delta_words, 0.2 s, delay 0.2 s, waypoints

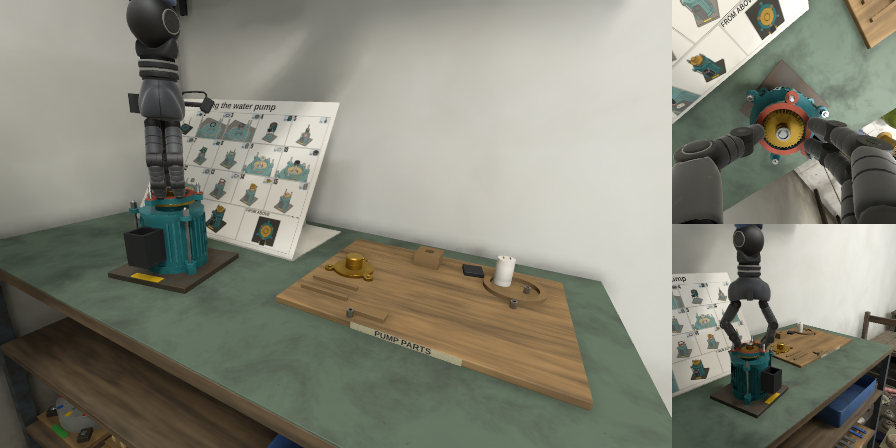R -303 131 618, -1 100 0, 38 0 -93, 53, tips 0 -37 175, 15 39 177, -15 38 178. Base. Camera 303, 1 30 95, 100 -4 0

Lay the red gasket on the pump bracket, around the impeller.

R down 1 away 1 ccw 1 close 3t500501500i500500501m500498500 B500500500
